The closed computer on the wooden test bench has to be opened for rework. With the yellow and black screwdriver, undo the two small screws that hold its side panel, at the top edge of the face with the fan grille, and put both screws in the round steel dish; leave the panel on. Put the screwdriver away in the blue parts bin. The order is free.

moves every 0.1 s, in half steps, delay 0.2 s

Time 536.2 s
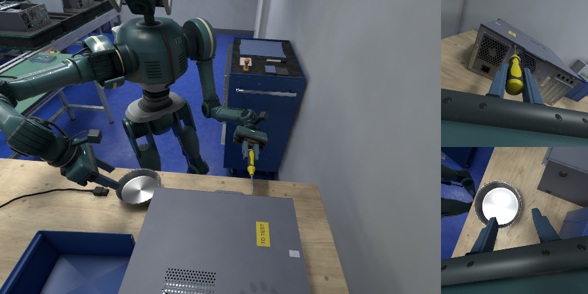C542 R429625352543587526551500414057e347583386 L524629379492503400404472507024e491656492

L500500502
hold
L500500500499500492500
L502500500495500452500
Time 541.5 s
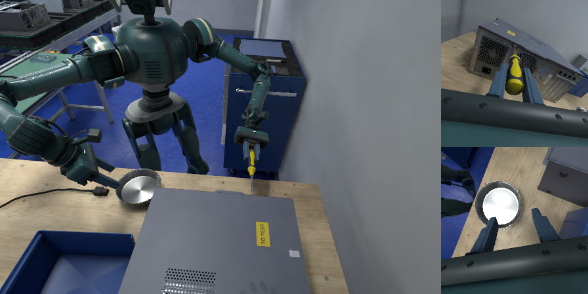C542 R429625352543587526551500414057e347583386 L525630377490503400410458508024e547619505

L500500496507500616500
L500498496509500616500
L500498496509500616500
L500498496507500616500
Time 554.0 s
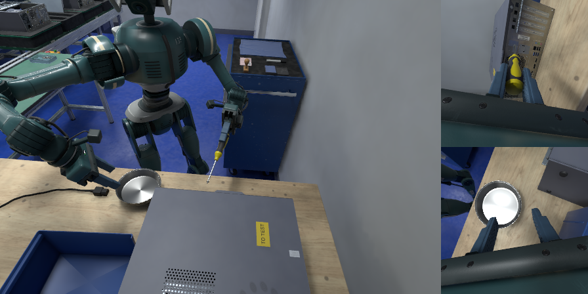C542 R429625352543587526551500414057e347583386 L498625390472530409526594523024e528644504

L450496503478550407500
L450496503476552407500
L450498503476554409500
L450498501474556411500
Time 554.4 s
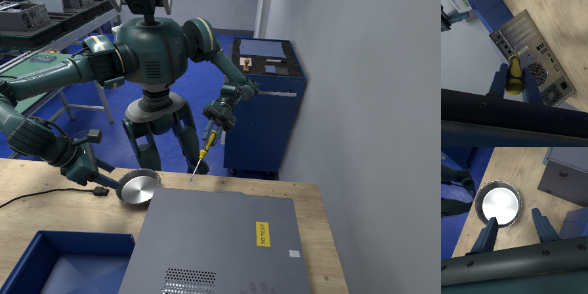C542 R429625352543587526551500414057e347583386 L487624391464539415584552488024e538630499

L450498499470558414500
L450500499468562414500
L450502499469564416500
L450502497467566418500
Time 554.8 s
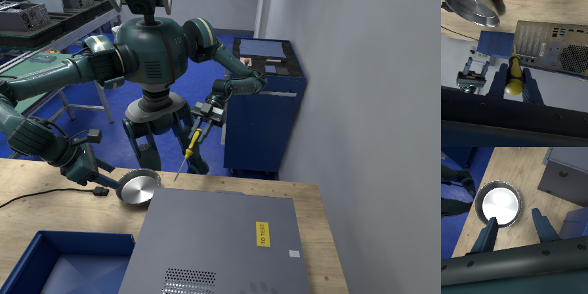C542 R429625352543587526551500414057e347583386 L476624392458549423582484445024e543616491

L450504497463568420500
L452504497461570424500
L452504497461572426500
L452506495461574426500
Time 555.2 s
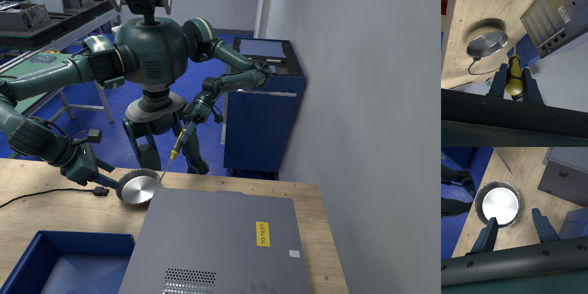C542 R429625352543587526551500414057e347583386 L465625391452557433519432429024e542602481

L452508495459574430500
L456506495456576435500
L464504496458572441500
L478502497474544464500
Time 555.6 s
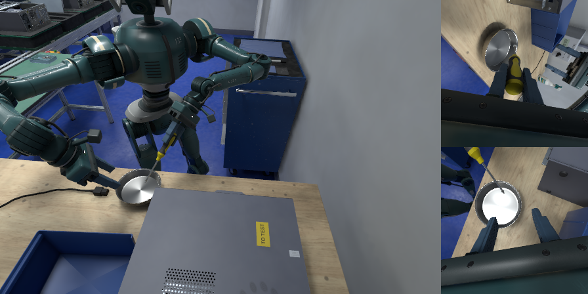C542 R429625352543587526551500414057e347583386 L455627391449565443446425463024e537591472

L492502501491516487500
hold
hold
L496514504500500502500e500502500
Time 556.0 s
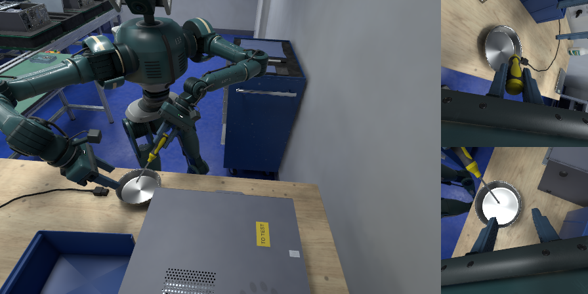C542 R429625352543587526551500414057e347583386 L451628390448567447423436493024e535589470

L493530510
L491538515500502504500
L489542517
L491542515500502502500
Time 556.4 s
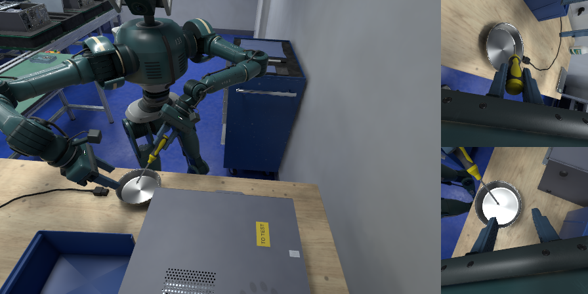C542 R429625352543587526551500414057e347584386 L450632392447567447424435493024e536591470

L493538510500502502500
L496530506
L498520502
L494506494508500494500
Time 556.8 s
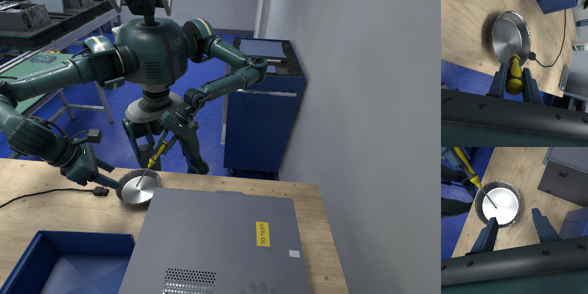C542 R429625352543587526551500414057e347584386 L448641395445566449425434494024e536597471

L487492487515500485500
L485486485521500481500
L485488485523500479500
L483488485521500479500
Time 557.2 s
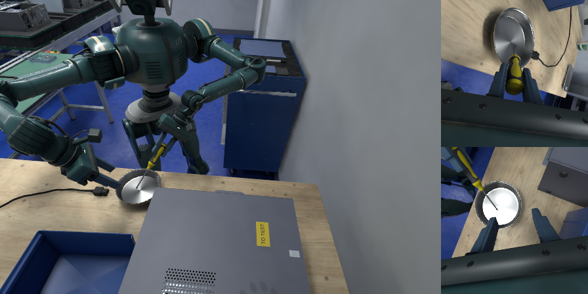C542 R429625352543587526551500414057e347584386 L446640393449572453422439491025e531592465

L485490487519500483500
L492494493513500489500
L498500500
L499502508
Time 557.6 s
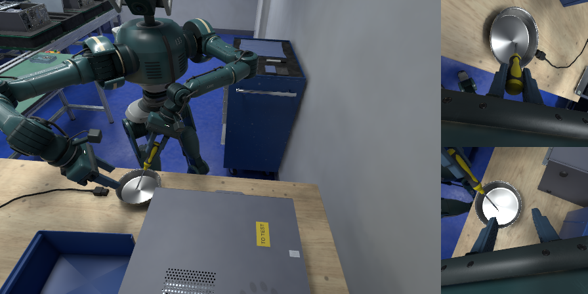C542 R429625352543587526551500414057e347584386 L443637390460584464414451483025e522585459

L495500512
L491492513
L491486513498500500500
L497474510496500504500
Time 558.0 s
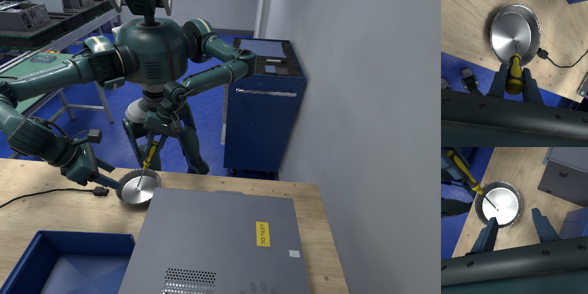C542 R429625352543587526551500414057e347584386 L442637391461585465414453482024e522584459

L503464508493500508500
L512460505489500511500e529488522
L516464503489500511500
L510478499493500508500
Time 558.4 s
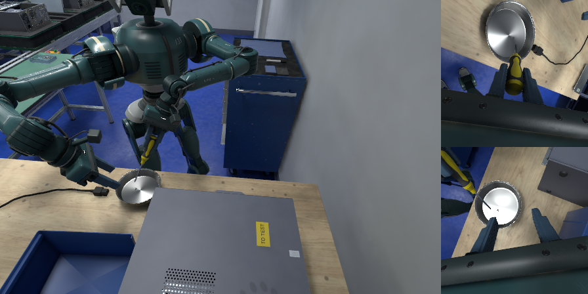C542 R429625352543587526551500414057e347584386 L442631394457582461416449484024e526582462

hold
hold
L500498500
hold
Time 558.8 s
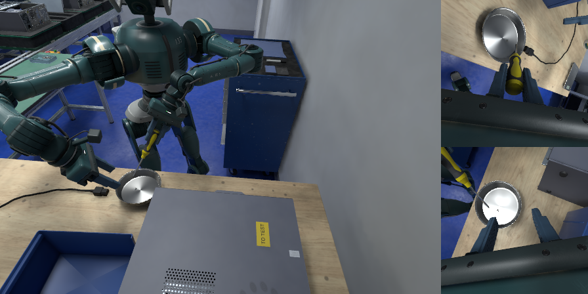C542 R429625352543587526551500414057e347584386 L444627394454578458418444487024e528582463

hold
L504478504
L508456505496498500500
L518456503488490505500
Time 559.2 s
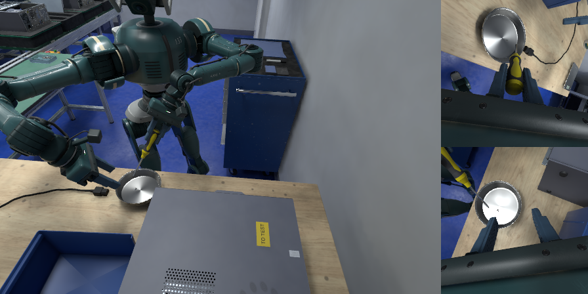C542 R429625352543587526551500414057e347584386 L444627394454578458418444487024e529581464

L528470498474486506500
L534492494451504485500
L531512490431526458500
L529522488426534443500
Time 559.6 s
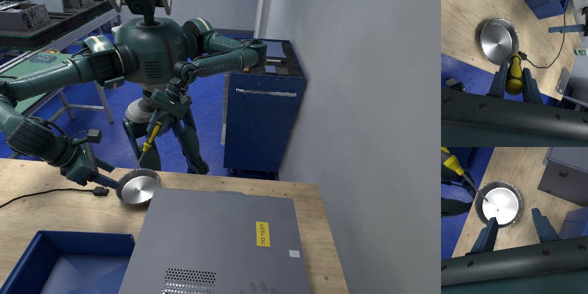C542 R429625352543587526551500414057e347584386 L449619394456570444419442491024e535579470

L531524490428530436500
L533524490431524430500
L535524490433518424500
L535522490437510418500
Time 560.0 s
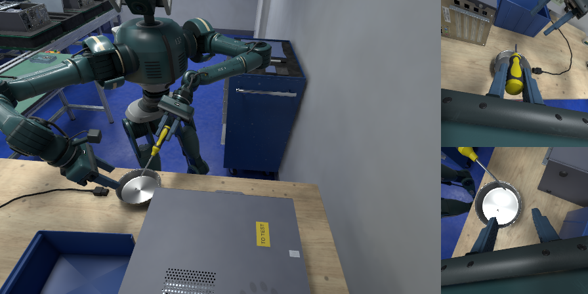C542 R429625352543587526551500414057e347584386 L456623391466549420406489533024e539586474

L534520492443504415500
L532518492448500413500
L528516492454496409500
L522512495466498406500
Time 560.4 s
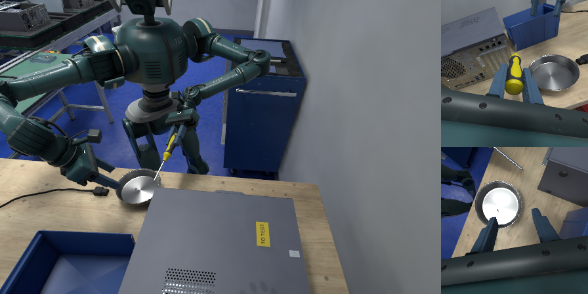C542 R429625352543587526551500414057e347584386 L463628389482524405425560529024e537591472

L514508497476498411500
L508502497486498445500
L502500500497500480500
hold
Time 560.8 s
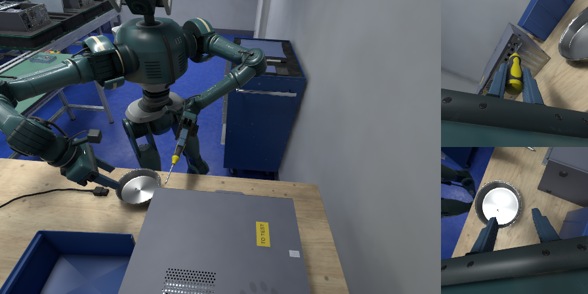C542 R429625352543587526551500414057e347584386 L468631388493508401480598509024e531585465

hold
L502500494494494502500
L503500490490490503500
L501500490490490503500
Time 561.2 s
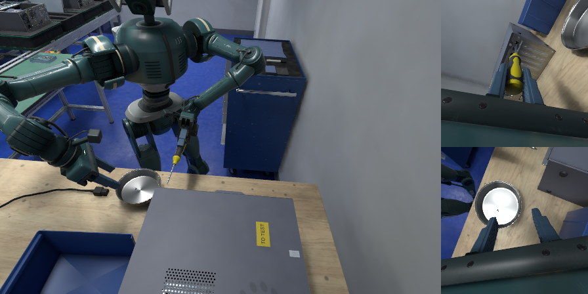C542 R429625352543587526551500414057e347584386 L468630388494507400484598508024e530586465

L501500490490490503500
L501500488
L501500488
L499500490
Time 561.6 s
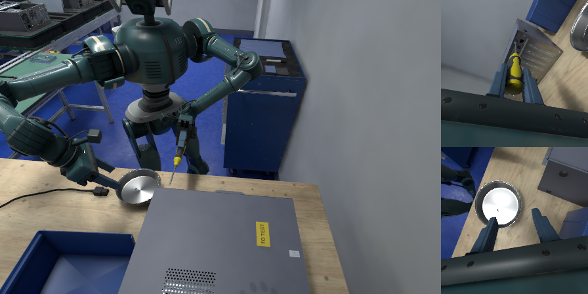C542 R429625352543587526551500414057e347584386 L468631386501500400482598500024e527590463

L499500492
L499500492
L500500494
L500498494
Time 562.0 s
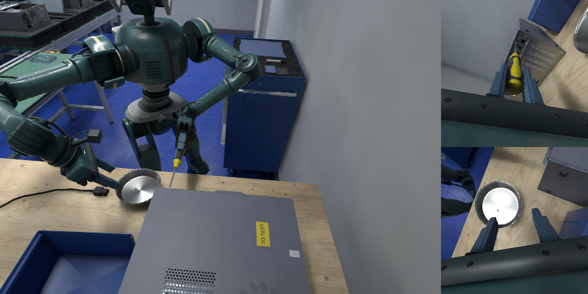C542 R429625352543587526551500414057e347584386 L468631384501500400482598499024e527590462

L499498492
hold
L500500498
hold
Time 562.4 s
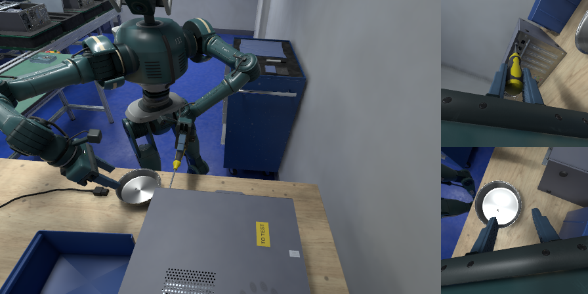C542 R429625352543587526551500414057e347584386 L468631382501500400482598500024e526590462

hold
Le494486494
Re502496500 L498500496e473456480
Le456432471
L498500496e444428470
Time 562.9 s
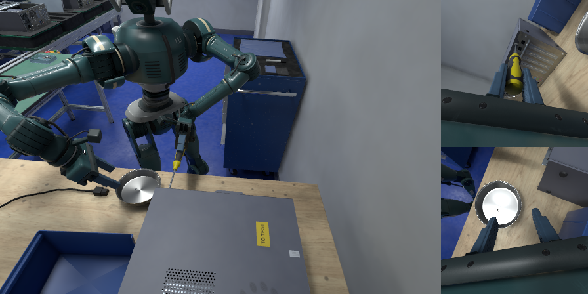C542 R429625352543587526551500414057e347583386 L468631382501500400482598499024e524586460

Le440432474
L498500496e434436478
Le429442481
L498500496500502504500e427448485
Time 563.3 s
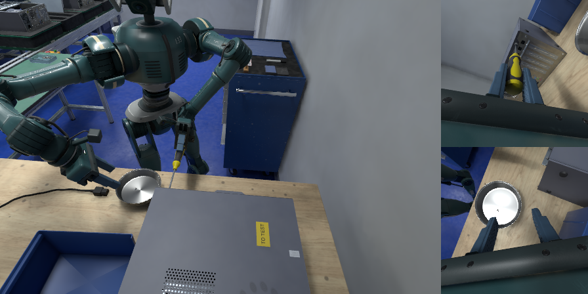C542 R429625352543587526551500414057e347583386 L468631382502500400482598499024e511571454

L498500496503502540500e480482497
L498500494505502586500
L500500494507502610500
L502500494507502616500
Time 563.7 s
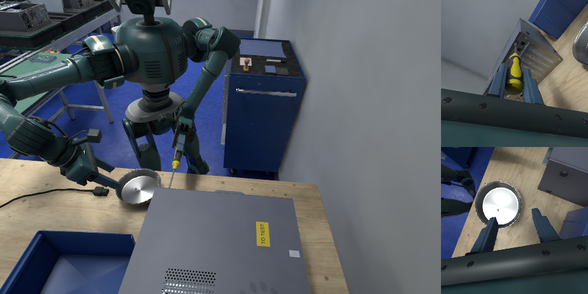C542 R429625352543587526551500414057e347583386 L468631382502502400452588501024e508568453

L500500494507502616500e578562535
L502500494507502616500
L500500494509500616500
L502500494509500616500e551578543
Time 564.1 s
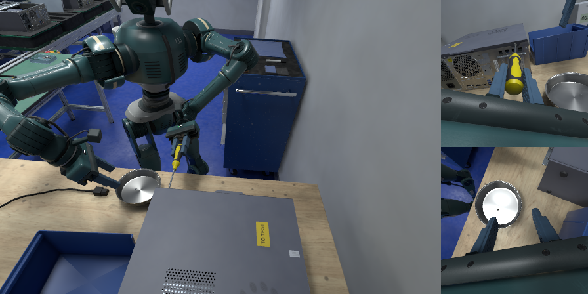C542 R429625352543587526551500414057e347583386 L468631382496507400402519505024e525582461

L502502494509500614500
L502502494509500614500
L502502494509500616500
L502502494509500616500e509592548
